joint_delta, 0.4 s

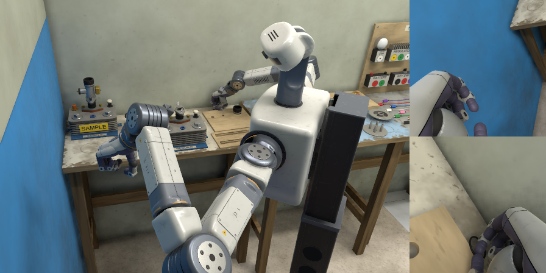R joints 58 88 -79 88 68 -35 35, 498 -608 8, 1 0 -100, 94 -35 1, 0, tips 18 37 105, 19 52 106, 7 44 70, -10 40 62, -21 39 56. L joints 102 94 -66 134 93 -87 35, 375 353 293, 0 0 -100, -100 9 0, 7, tips 18 -31 107, 18 -63 108, 6 -43 74, -10 -40 66, -21 -39 60. Torso joints 652. Base. Camera -124 975 879, 34 -78 -52, -91 -42 3

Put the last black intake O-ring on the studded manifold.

R502502502502502497498501t500504500i500497500m500500496r500501497l500501497 Lt500500500i500500500m500500500r500500499l500500499 B500500500
